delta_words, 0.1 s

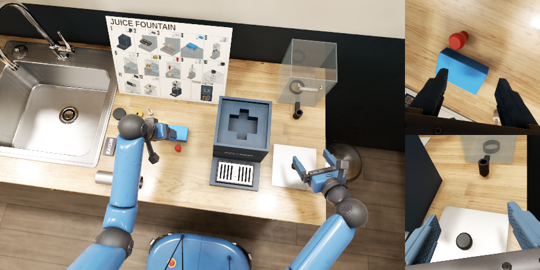R 334 882 211, -17 57 80, 98 0 21, 94. L -157 917 302, 23 95 20, -97 25 -3, 67. Base. Camera 992, -2 95 32, 100 2 0

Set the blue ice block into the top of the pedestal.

R right 0 L right 5 up 1 away 8 tipnear 9 ccw 17 tipright 11 B500500500
